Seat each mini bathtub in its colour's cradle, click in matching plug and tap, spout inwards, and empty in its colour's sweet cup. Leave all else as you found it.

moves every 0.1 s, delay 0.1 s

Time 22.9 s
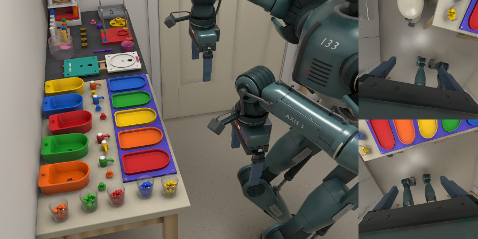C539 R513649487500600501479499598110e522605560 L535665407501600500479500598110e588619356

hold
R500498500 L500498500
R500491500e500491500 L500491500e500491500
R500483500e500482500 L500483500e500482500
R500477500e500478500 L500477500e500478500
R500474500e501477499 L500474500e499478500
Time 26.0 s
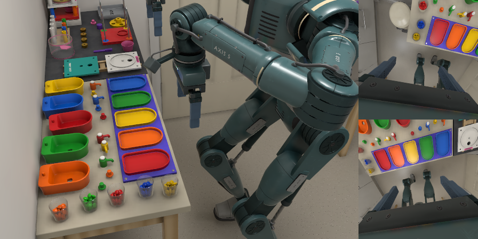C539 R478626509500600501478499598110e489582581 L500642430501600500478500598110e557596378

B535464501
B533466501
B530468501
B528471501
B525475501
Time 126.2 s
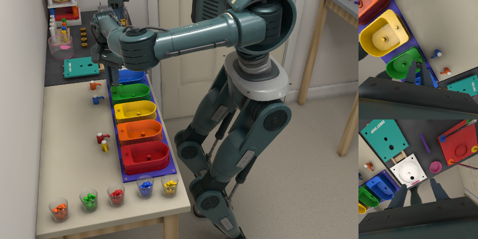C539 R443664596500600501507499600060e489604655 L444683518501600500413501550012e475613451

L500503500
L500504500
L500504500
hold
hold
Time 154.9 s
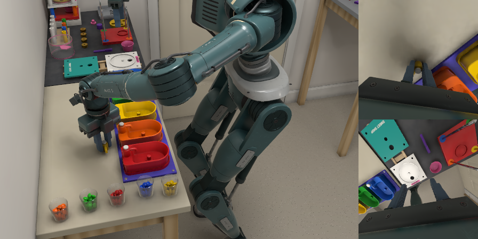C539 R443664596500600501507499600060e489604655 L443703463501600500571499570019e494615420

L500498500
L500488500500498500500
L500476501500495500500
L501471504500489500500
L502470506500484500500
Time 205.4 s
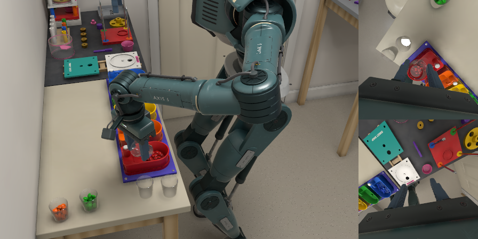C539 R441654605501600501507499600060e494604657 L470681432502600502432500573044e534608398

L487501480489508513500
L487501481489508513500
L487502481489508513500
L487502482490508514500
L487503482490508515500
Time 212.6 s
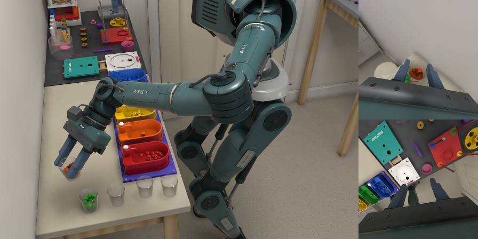C539 R441654605501600501507499600060e494604657 L433671415449572453432500573044e521611401

L532500545508500492500
L533502547509500491500e496497501
L532503546509499491500e491497503
L532503547508499491500e488500504
L533504547508500491500e487502505
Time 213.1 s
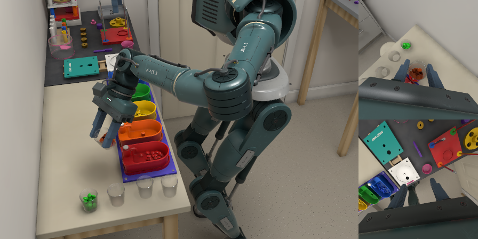C539 R441654605501600501507499600060e494604657 L449671436461584464432500573044e520610402

L533503547509500491500e485502507
L533503546509499491500e482502509
L533505546508500491500e479504511
L532507546508500491500e478508512
L531513544509500491500e479510513
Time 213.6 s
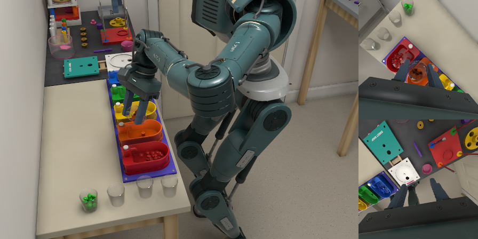C539 R441654605501600501507499600060e494604657 L469672464477595478432500573044e509612408

L527519538508500492500e482515513
L519522527506500494500e488517510
L510521515504500496500e495514505
L504513505
hold
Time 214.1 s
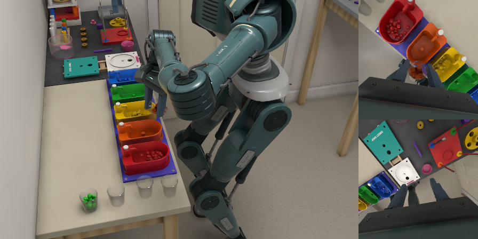C539 R441654605501600501507499600060e494604657 L480681478488599488432500573044e503618412

hold
hold
hold
hold
hold
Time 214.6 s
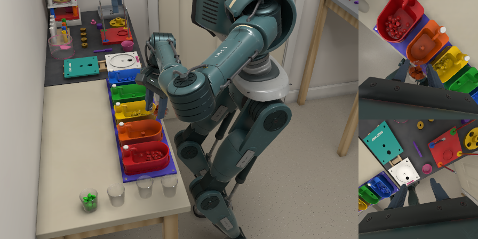C539 R441654605501600501507499600060e494604657 L480682478488599489432500573044e503619412

L499502500503500497500
L499504500506500493500
L500506499509500490500
L499507500511500489500
L499508500513500488500
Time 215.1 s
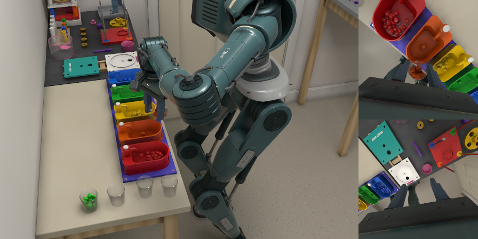C539 R441654605501600501507499600060e494604657 L480684478499600498432501573044e506619410

L499508500513500487500
L500507500513500487500
L500505500512500487500
L500504500512500488500
L500503501512500488500
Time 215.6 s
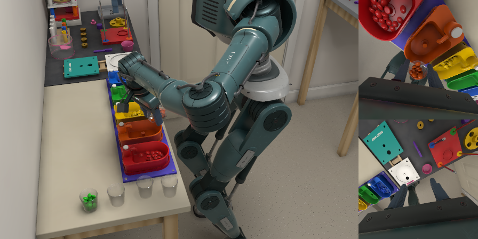C539 R441654605501600501507499600060e494604657 L480688478525594523432500573044e511623408

L500502500511500489500
L500502500511500489500
L499501500510500490500e497504503
L500500500509500491500
L500499499508500491500
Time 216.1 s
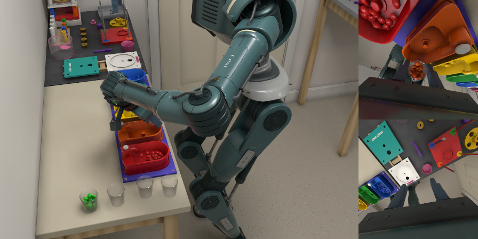C539 R441654605500600501507499600060e494604657 L479689478543581540432500573044e511626409

L500499499508500491500
L499499500507500492500
L500499500507500492500
L500499500508500492500
L500499500508500492500
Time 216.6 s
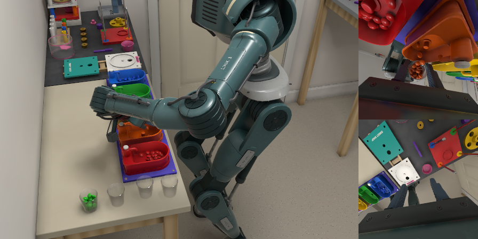C539 R441654605501600501507499600060e494604657 L479688478554568550432501573044e509629411

L499498499507500492500
L499497499507500492500
L500497500508500492500
L500496500508500493500
L500496500506500494500
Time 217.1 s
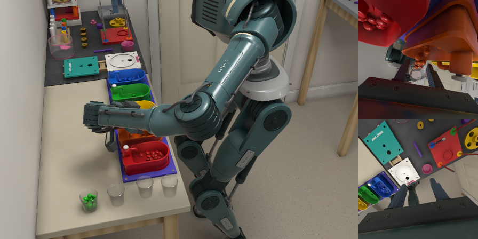C539 R441654605501600501507499600060e494604657 L479687477563551559432500573044e507633414

L499497499505500495500
L499499499503500497500
hold
hold
hold
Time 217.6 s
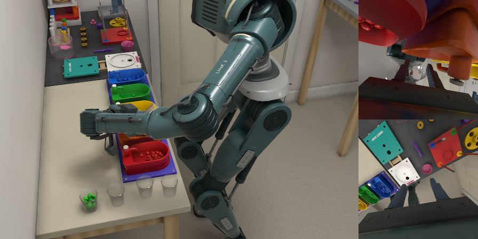C539 R441654605501600501507499600060e494604657 L479686477566544562432500573044e506635415

hold
L501502501497500503500
L501503501493500506500
L501504500490500510500
L500505500488500512500
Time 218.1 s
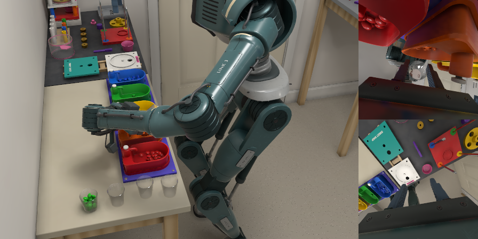C539 R441654605501600501507499600060e494604657 L479687478563552558432501573044e507634414

L501504501488500513500e505486491
L501503501488500513500
L501502501488500513500
L500501500487500513500
L500497500487500513500
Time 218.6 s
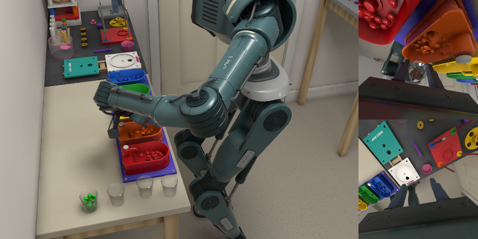C539 R441654605501600501507499600060e494604657 L480689478545579541432500573044e510626409

L499492498488500512500
L493480489489500512500
L485469479489500512500
L480473472488500512500
L477482467488500512500
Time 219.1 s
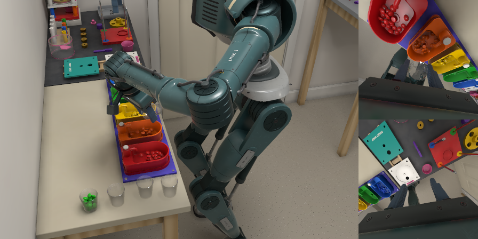C539 R441654605501600501507499600060e494604657 L474678470524595522432500573044e513617406

L474490464488500512500
L473494463487500513500e507488495
L473497462487500513500e505490497
L473499461487500513500e506494497
L473500461487500513500e506495497
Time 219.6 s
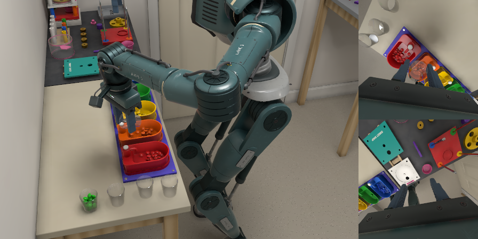C539 R441654605501600501507499600060e494604657 L460675452502600502432500573044e516612404

L473499462487500513500
L472498462487500513500
L472499461487500514500
L473499461487500514500
L473498462487500513500
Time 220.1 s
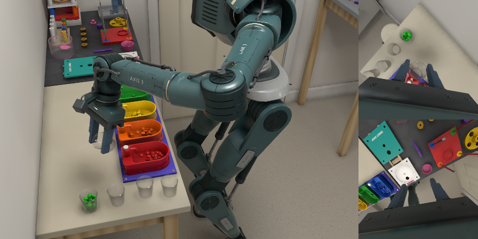C539 R441654605501600501507499600060e494604657 L444675429475594476432500573044e519611402

L473498462487500513500
L474500463488500514500
L475503464488500514500
L476507465487500513500e499506501
L476513467487500513500e495509503
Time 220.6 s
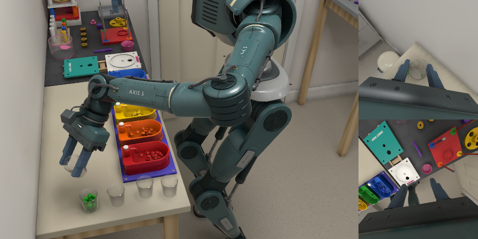C539 R441654605500600501507499600060e494604657 L429676409453577456432500573044e520614402

L478520470488500513500e494513504
L483531477489500512500
L489538486491500509500
L495535494495500505500
L499526499
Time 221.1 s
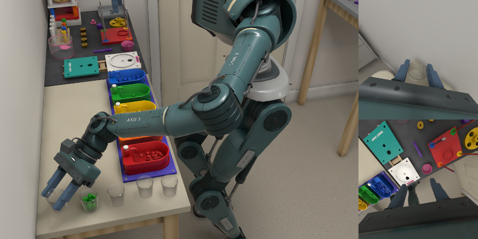C539 R441654605501600501507499600060e494604657 L421691399441558444432501573044e515624406

L501517500500500501500
L501510501
L500504501
hold
hold
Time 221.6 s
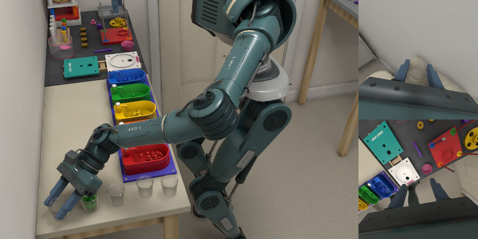C539 R441654605501600501507499600060e494604657 L421696399440558444432501574044e515626407

hold
hold
hold
L500500500500500500516
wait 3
L500494500
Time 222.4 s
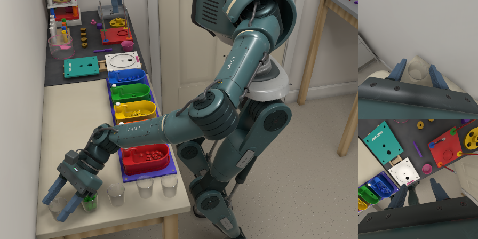C539 R441654605501600501507499600060e494604657 L421696399440558444432501574060e515626407

L500482500
L502477500500497500500e502487496
L505481501500492500500
L507489501500487500500
L509495502500484500500
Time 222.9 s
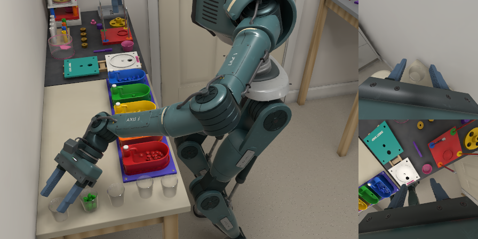C539 R441654605501600501507499600060e494604657 L423687399447558438425500566060e514623406

L510499502500482500497
L511500502500482500500
L511499503500482500496
L511498502500482500500
L511499503500482499500e485502510
